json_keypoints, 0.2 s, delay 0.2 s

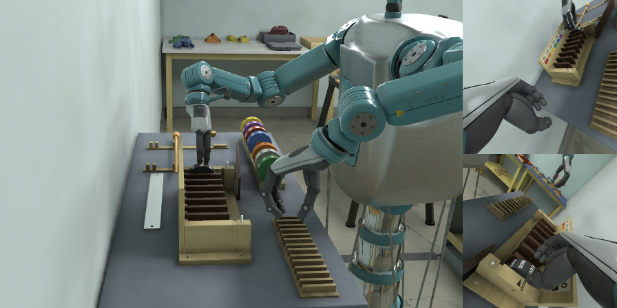R 491 -71 127, 0 -1 -100, 2 100 -1, 36, tips 15 21 125, 24 72 126, 6 72 126. L 350 424 204, 0 0 -100, -88 48 0, 24, tips 15 -27 124, 24 -66 125, 6 -67 126. Base. Camera 531 1236 601, -8 -94 -34, -100 8 3
{"right": {"points": [490.4, -69.8, 247.0, 490.2, -99.1, 127.3, 491.0, -43.6, 126.6], "thumb": [14.9, 21.5, 124.5], "index": [23.6, 71.9, 125.6], "middle": [6.5, 72.1, 125.9]}, "left": {"points": [350.6, 424.2, 323.5, 330.7, 434.3, 203.6, 369.6, 413.2, 203.5], "thumb": [15.2, -27.4, 124.3], "index": [24.1, -66.3, 125.4], "middle": [6.3, -66.8, 125.8]}, "base": [0.0, 0.0, 0.000]}

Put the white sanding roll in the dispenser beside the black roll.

{"right": {"points": [424.1, -120.5, 269.6, 423.1, -149.5, 149.9, 423.5, -93.8, 149.3], "thumb": [14.9, 20.9, 124.6], "index": [23.5, 71.8, 125.7], "middle": [6.4, 72.2, 125.9]}, "left": {"points": [350.2, 424.1, 323.7, 330.5, 434.1, 203.8, 369.2, 413.1, 203.7], "thumb": [15.3, -27.7, 124.3], "index": [24.1, -66.2, 125.3], "middle": [6.3, -66.6, 125.7]}, "base": [-0.1, 0.0, 0.000]}
